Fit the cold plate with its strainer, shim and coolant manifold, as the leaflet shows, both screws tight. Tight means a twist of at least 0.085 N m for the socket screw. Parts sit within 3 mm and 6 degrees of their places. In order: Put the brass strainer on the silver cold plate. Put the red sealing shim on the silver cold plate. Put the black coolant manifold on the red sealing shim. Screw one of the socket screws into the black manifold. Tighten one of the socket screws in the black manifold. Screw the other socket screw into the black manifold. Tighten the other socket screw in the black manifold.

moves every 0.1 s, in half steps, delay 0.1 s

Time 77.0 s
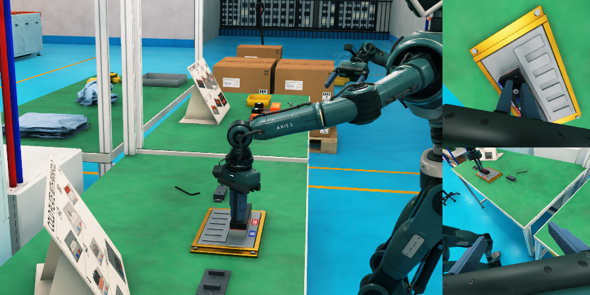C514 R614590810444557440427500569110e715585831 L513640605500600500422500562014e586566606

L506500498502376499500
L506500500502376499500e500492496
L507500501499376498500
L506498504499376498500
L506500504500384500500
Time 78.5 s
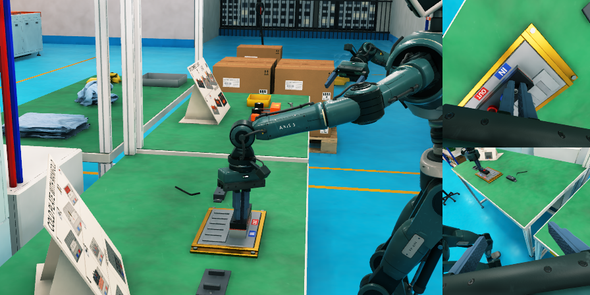C514 R614590810444557440427500569110e715585832 L514640605501600500401501484008e586566606

L494500500500624500500
L494500502500624500500
L495500504501626502500
L496500506501616502500
L499500503500574500500
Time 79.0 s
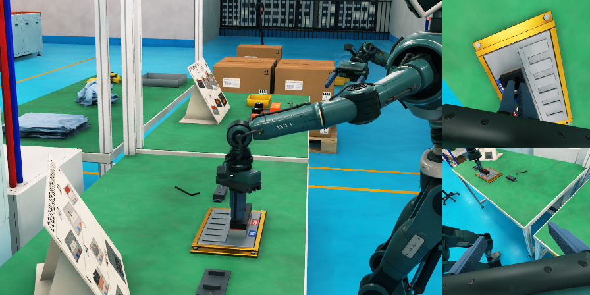C514 R614590810444557440427500569110e715585832 L513640606500600500442500581008e585566607

L501500502500530500500
hold
hold
L501500497500470500510
L503500497499436498506
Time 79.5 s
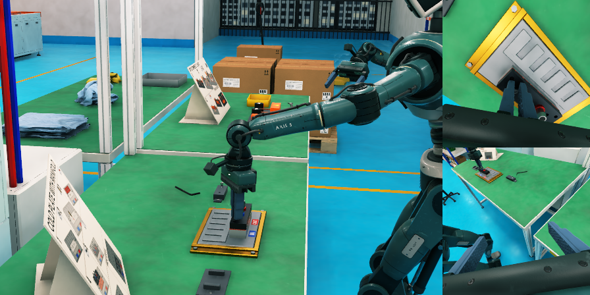C514 R614590810444557440427500569110e715585832 L513640606500600500460500592009e585567607

L505500496500406500500e503494497
L505500496500388500500
L505500496500378500500
L506500498502376499500
L506500500500376500500
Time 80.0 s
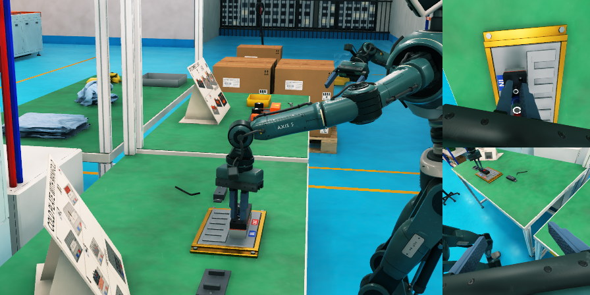C514 R614590810444557440427500569110e715585831 L514640605500600500403500523014e586566606

L507500501500374500500
L508500503500376500500e506494493
L506500504502384499500
L503500503502426499500
L500500500500472500500
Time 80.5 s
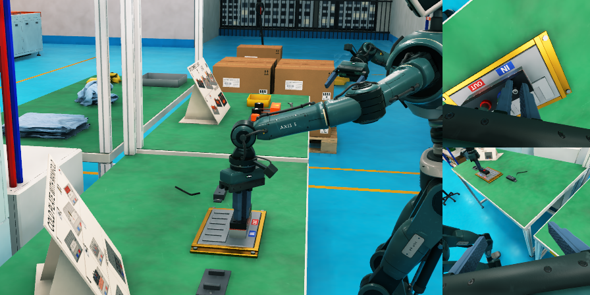C514 R614590810444557440427500569110e715584831 L515640605500600500433500426014e588565604

L500500500
L500500500500500500500
L500500500500504500486
L499500498500530500500
L497500499500562500500
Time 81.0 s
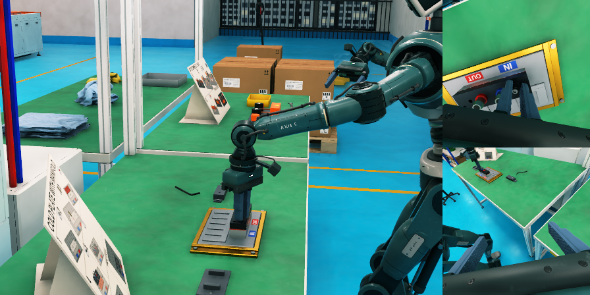C514 R614590810444557440427500569110e715584831 L516640605500600500434500425009e588565604

L495500498500592500500
L495500498500612500500
L493500499500622500500e494498507
L494500500500626500500
L494500502500626500500
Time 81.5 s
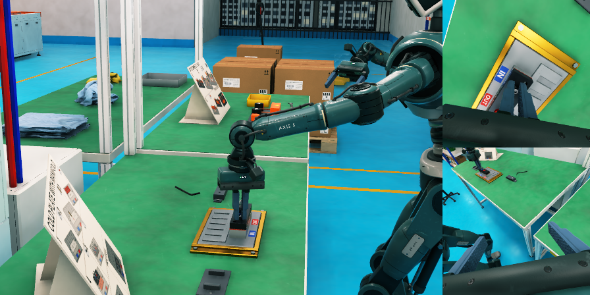C514 R614590809444557440427500569110e715585831 L514640605501600500400501506008e586566606

L495500504500624500500
L495500504500624500500
L496500506501616502500
L499500503501576502500
L501500502
